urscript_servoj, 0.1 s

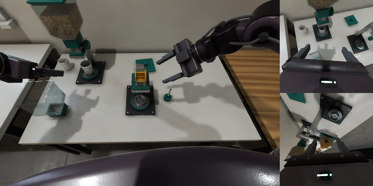R joints 73 78 -59 127 -60 24 43, 425 -140 243, 18 69 -70, -92 -13 -36, 66. L joints 56 88 -33 130 -69 3 -73, 472 275 267, 57 -29 -77, -46 -89 0, 110. Torso joints 670. Base. Camera 123 -10 588, 54 -8 -84, -14 -99 0
servoj([1.2793, 1.3554, -1.0384, 2.2156, -1.0492, 0.4120, 0.7484]) # right
rq_move(102) # right
servoj([0.9766, 1.5433, -0.5828, 2.2663, -1.2105, 0.0518, -1.2664]) # left
rq_move(0) # left
set_torso([0.670])
set_base([0.000, 0.000, 0.0000])

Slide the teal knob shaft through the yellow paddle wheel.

servoj([1.2503, 1.4046, -1.0609, 2.2446, -1.0214, 0.3522, 0.5610]) # right
set_base([0.000, 0.000, -0.0001])
